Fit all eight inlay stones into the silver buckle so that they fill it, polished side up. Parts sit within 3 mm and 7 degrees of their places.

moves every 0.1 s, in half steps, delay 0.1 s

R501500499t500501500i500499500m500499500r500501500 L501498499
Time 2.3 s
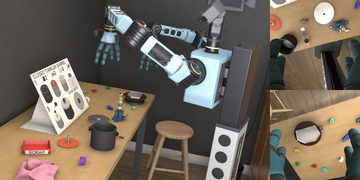C517 R535618759500600500452500412112t519434631i519566631m481566631r481434631e608574782 L479595668500600500549500587112t519566631i519434631m481434631r481566631e510553599

R511506512497492497500t500512500i500488500m500488500r500512500
R524518532496480493500
R543532561495464486500t500511500i500489500m500489500r500511500
R560548589492448477500t500510499i500490499m500490499r500510499
R572560610493436471500t500511500i500489500m500489500r500510500
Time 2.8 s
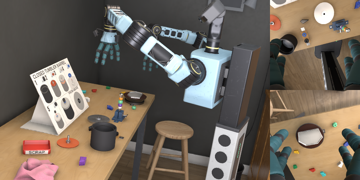C517 R539621764505600498463500407091t519447631i519554632m481554632r481446632e610576783 L479595668500600500549500587112t519566631i519434631m481434631r481566631e510553599

R581568624494428467500t500511500i500489500m500489500r500511500
R584572629497422465500t500512500i500489500m500489500r500511500
R587576632503418462500t500512500i500489500m500489500r500511500
R587576632507418461500t500512500i500489500m500489500r500511500e520518504 L503500497
R587578632511416462500t500512500i500489500m500489500r500511500
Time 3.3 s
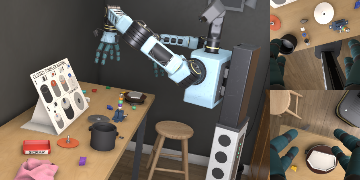C517 R557637792529595505518500402055t519466631i519537631m481537631r481463631e617583785 L479595668500600500549500587112t519566631i519434631m481434631r481566631e510553599

R583572625514420465500t500511500i500488500m500488500r500512500
R576566612517426468500t500505500i500488500m500488500r500512500
R563554592517440474500t500504500i500494500m500494500r500506500
R547540568515454481500
R529526544510470488500t500506499i500494498m500494498r500506498
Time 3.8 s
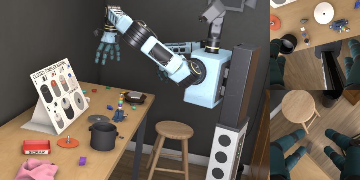C517 R571649814540587529560499420032t519476631i519525632m481525632r481475632e623586785 L480595668500600500549500587112t519566631i519434631m481434631r481566631e510553599

Rt500501499i500497499m500497499r500503499
R508504509504492499500t500500499i500498500m500498500r500502500
R504500502503496500500t500498500
hold
hold
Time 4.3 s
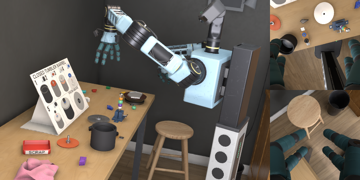C517 R573651817540585535566500425028t519478630i519522631m481522631r481478631e624587785 L480595668500600500549500587112t519566631i519434631m481434631r481566631e510553599

hold
hold
hold
R502498496
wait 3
B500500501
B503497510
B508492525
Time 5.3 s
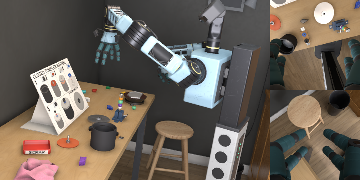C517 R572651817540585535566500425029t519477631i519522631m481522631r481477631e625587785 L480595668500600500548500588112t519566631i519434631m481434631r481566631e510553599

B514486542
B518482554
B521480563
B523479567
B523479567
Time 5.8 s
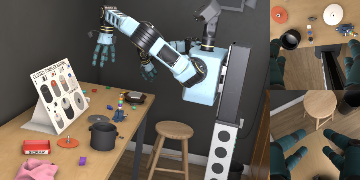C517 R539651819533585542579500439029t519477631i519522631m481522631r481477631e600587796 L475595656500600500531500595112t519566631i519434631m481434631r481566631e517553594

B521480562
R503496497 B517484552
B512488538
B507493522
hold
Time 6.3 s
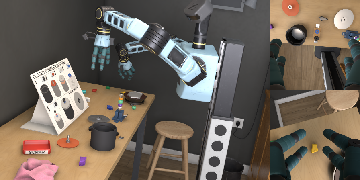C517 R504651814524585547589500455029t519477631i519522631m481522631r481477631e565587804 L474595641500600500512500599112t519566631i519434631m481434631r481566631e529553588

hold
hold
hold
hold
hold
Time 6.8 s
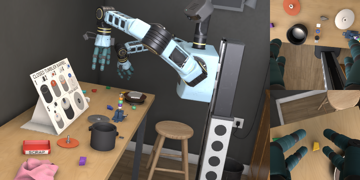C517 R504651814524585547589500455029t519477631i519522631m481522631r481477631e564587804 L474595641500600500512500599112t519566631i519434631m481434631r481566631e528553588

hold
hold
R504516499
R504536499
R506552497
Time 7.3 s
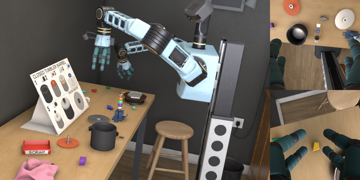C517 R504652814524585547589500455029t519477631i519522631m481522631r481477631e564587804 L474595641500600500512500599112t519566631i519434631m481434631r481566631e528553588

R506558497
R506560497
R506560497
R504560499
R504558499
